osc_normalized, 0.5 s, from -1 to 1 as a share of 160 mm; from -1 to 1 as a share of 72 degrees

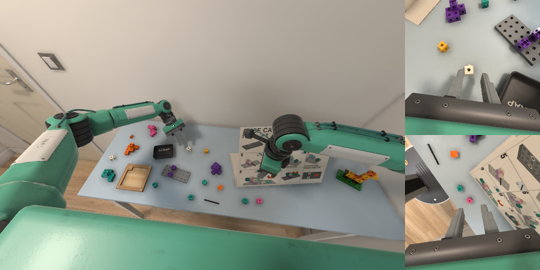R 391 -178 1005, 1 0 -100, 94 -34 0, 32. L 605 169 843, -40 -51 -76, -56 80 -24, 32. Base. Head 6 50. Camera 132 8 1487, 64 7 -77, 11 -99 0

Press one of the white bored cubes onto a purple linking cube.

[0.001, -0.002, -0.001, 0.000, 0.000, 0.000, 0.42, 0.094, -0.014, -0.087, 0.070, 0.176, 0.147, 0.42, 0.000, 0.000, 0.000, 0.000, 0.000]
